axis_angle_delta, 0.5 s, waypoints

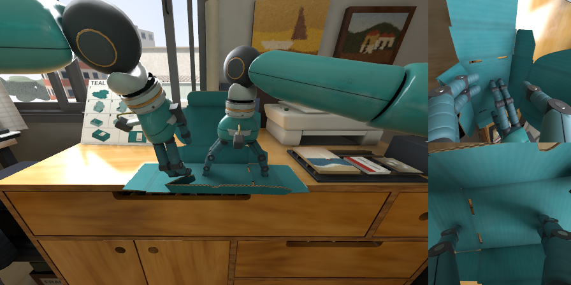R 522 -53 17, 6 0 -100, 8 100 1, 126, tips 0 -75 145, 12 74 147, -12 75 146. L 508 68 71, 45 -23 -86, 88 -3 47, 70, tips 0 45 145, 12 -43 147, -12 -41 147. Base. Head 0 23. Camera 199 0 231, 92 0 -39, 0 -100 0

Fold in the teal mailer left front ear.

right position: -0.4 -0.2 -1.0; rotation: -0.84 0.46 0.29 1.4; gripper: 11.6; thumb: 0.0 0.3 0.2; index: 0.0 -1.6 0.5; middle: 0.0 -0.1 0.1
left position: 0.2 0.5 1.0; rotation: 0.77 0.20 0.60 0.3; gripper: 7.0; thumb: 0.0 0.0 0.0; index: 0.0 0.0 0.0; middle: 0.0 -0.1 0.0
base: 0.0 0.0 0.0
head: -0.1 -0.2
